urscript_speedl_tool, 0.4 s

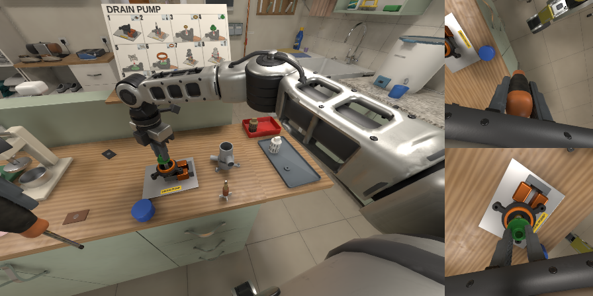R -196 348 331, 0 100 0, 87 0 -49, 21. L -270 186 74, 2 100 -2, -38 -1 -93, 29. Base. Head -20 44. Camera 473, 0 69 72, 100 0 0

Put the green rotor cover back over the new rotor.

speedl(in_tool([0.000, 0.000, 0.024, 0.00, 0.00, 0.00]), a=5) # right
rq_move(255) # right
speedl(in_tool([0.000, 0.000, 0.000, 0.00, 0.00, 0.00]), a=5) # left
rq_move(255) # left
set_base([0.000, 0.000, 0.000])
set_head([0.00, 0.00])
